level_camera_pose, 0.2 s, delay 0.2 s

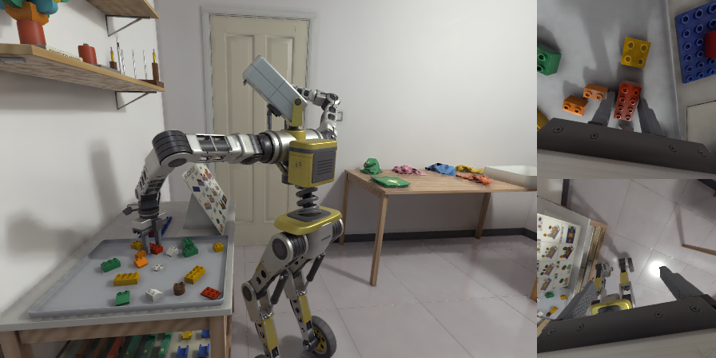R 54 74 1424, 0 100 0, 75 0 66, 110. L -416 479 852, 1 100 0, 40 0 91, 40. Base. Camera 503, 0 25 97, 100 -1 0
R513519606500600500575500566110 L396620463501600500540500591040 B500500500

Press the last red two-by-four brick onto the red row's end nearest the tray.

L396620463500600500540500591000
